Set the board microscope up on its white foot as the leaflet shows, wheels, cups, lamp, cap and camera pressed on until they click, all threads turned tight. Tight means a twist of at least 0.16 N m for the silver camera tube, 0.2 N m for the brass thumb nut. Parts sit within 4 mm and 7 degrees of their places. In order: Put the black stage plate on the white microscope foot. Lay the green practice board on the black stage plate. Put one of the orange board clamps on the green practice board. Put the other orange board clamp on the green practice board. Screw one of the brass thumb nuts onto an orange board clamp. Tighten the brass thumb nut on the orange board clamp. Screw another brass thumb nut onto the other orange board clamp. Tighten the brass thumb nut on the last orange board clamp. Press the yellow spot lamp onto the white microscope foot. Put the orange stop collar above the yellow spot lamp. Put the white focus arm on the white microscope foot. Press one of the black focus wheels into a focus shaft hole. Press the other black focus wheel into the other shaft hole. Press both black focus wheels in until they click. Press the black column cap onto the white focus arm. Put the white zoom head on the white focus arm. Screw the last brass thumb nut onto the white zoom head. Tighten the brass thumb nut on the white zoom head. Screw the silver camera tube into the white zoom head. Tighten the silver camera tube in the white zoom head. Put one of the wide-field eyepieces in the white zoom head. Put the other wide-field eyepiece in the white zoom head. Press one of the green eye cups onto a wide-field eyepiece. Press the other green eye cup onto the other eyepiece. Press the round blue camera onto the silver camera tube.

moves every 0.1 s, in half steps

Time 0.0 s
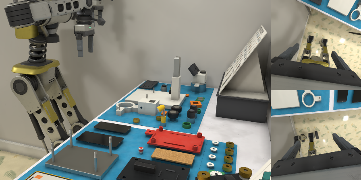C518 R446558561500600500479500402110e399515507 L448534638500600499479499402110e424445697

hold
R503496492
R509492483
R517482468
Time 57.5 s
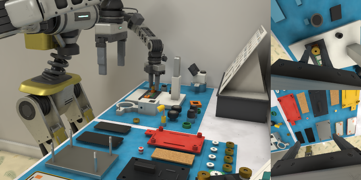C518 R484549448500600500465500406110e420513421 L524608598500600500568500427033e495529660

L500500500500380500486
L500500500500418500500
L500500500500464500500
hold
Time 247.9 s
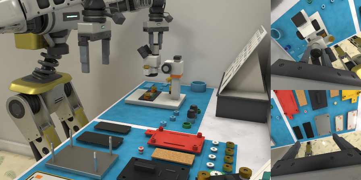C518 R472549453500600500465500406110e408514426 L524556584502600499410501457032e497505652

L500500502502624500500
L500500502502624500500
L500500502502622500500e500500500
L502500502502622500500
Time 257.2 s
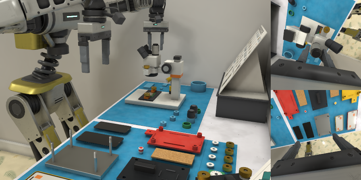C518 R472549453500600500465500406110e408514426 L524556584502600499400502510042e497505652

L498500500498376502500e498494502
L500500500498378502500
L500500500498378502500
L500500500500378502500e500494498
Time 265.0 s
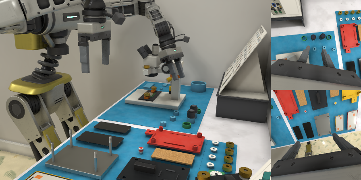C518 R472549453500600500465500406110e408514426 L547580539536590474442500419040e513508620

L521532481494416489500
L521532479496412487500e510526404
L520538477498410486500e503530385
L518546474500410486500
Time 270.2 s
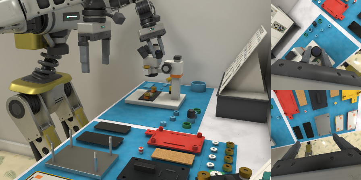C518 R472549453500600500465500406110e408514426 L524558557531591471405528488030e501492640

L448456563516588488500e442520590
L454458566512586488500
L458460566510586485500
L461462569508584485500
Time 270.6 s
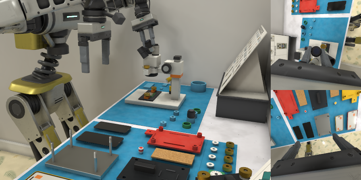C518 R472549453500600500465500406110e408514426 L515549570520591463420537547030e488499659

L463462573504584484500
L464464579502582484500
L462470589500574484500
L461480597498560488500
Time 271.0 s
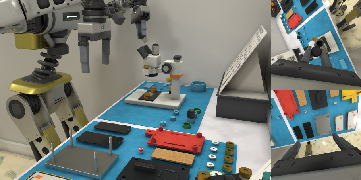C518 R472549453500600500465500406110e408514426 L507542588508589456461544581030e473514671

L467502586499538494500
L476524563500518498500e443566516
L495536534500508500500
L509536509
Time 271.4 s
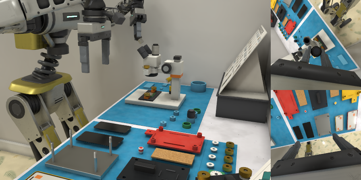C518 R472549453500600500465500406110e408514426 L503546599504589454474545585030e460528675

L510524501
hold
hold
hold
L502498498
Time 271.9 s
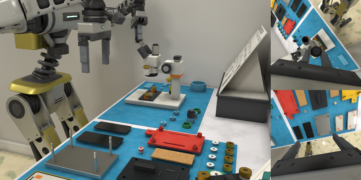C518 R472549453500600500465500406110e408514426 L504549599504589454473545585030e460528675

L505498497502498500500
L507502495
L507506495
L507506497
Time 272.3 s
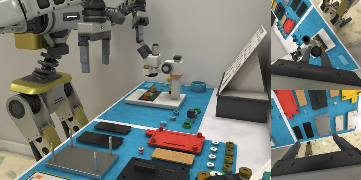C518 R472549453500600500465500406110e408514426 L505549598504589455473544585030e461526675

L506508499
L506508499
L506508499
L506508499
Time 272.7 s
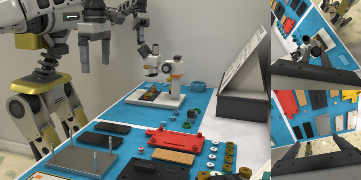C518 R472549453500600500465500406110e408514426 L507551597504589455473544585030e462526675

L506508499
L506508499
L508508499
L508508499
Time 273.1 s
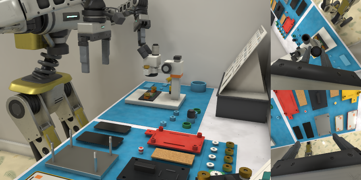C518 R472549453500600500465500406110e408514426 L508553597504589455473544585030e462525675

L506508499
L504506499
hold
L502500500
hold
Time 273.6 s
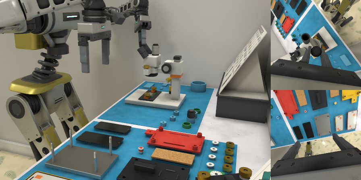C518 R472549453500600500465500406110e408514426 L509554597504589455473544585030e463525675

hold
L500500502500500498510
hold
L500500500
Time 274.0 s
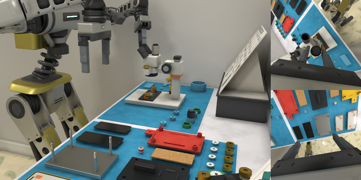C518 R472549453500600500465500406110e408514426 L509554597505589455473544586040e462525675

hold
L499488504
L498468516
L499444518
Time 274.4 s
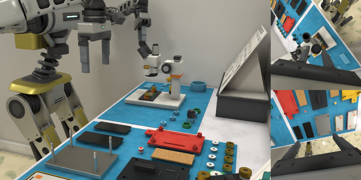C518 R472549453500600500465500406110e408514426 L508549599505589455473544585040e462525675

L505420509502500498500
L512420486505500495500
L521438455505498493500
L531472428510498487500
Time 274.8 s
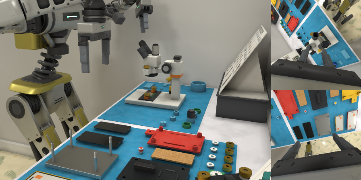C518 R472549453500600500465500406110e408514426 L512534594509590458474543587040e470516673

L542510407515496480500e571416456
L546544396518496472500e576412439
L548562394521496469500
L546572394521498467500
